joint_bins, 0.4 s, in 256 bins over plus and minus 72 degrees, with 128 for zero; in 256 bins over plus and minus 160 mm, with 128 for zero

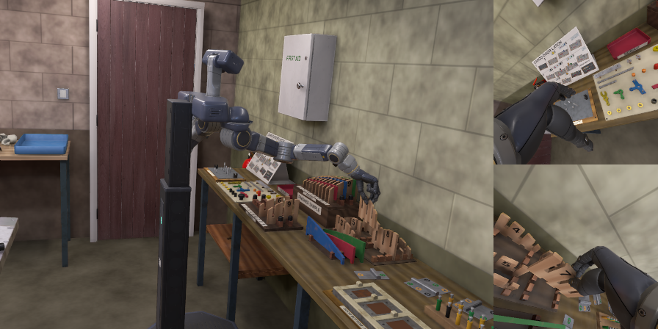R joints -18 74 79 86 -41 -64 -66, 592 -434 208, 10 -27 -96, 98 -14 14, 1, tips 15 40 124, 24 56 125, 6 56 125, -10 43 56, -22 42 51. L joints 107 59 -29 91 66 -109 -28, 221 610 288, -1 0 -100, -97 -26 1, 96, tips 15 12 123, 21 -106 124, 4 -106 125, -13 -107 122, -28 -104 102. Torso joints 670. Base. Camera -467 -1918 710, 33 92 -22, 95 -32 7

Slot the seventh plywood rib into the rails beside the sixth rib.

89 126 128 149 94 138 176 0 128 128 128 128 128 128 128 128 128 128 128 128 128 128 128 128 128 128 128 128 128 128 255 128 128 128 128 128 128 128 128 128 128 128 128 128 128 128 129 128 128 128
